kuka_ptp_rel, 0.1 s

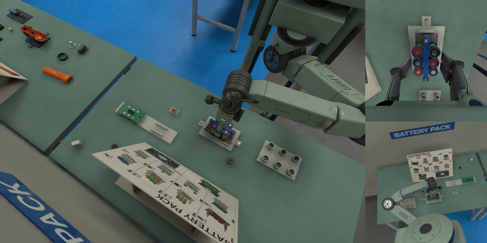R joints -56 102 72 132 69 94 11, 552 -74 79, 1 0 -100, -100 -1 -1, 68. Torso joints 580. Base. Camera 893 -24 757, -36 -25 -90, -53 85 -3

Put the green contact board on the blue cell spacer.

PTP_REL {A1 0.51, A2 0.91, A3 -1.69, A4 -1.22, A5 -1.83, A6 0.81, A7 0.07}
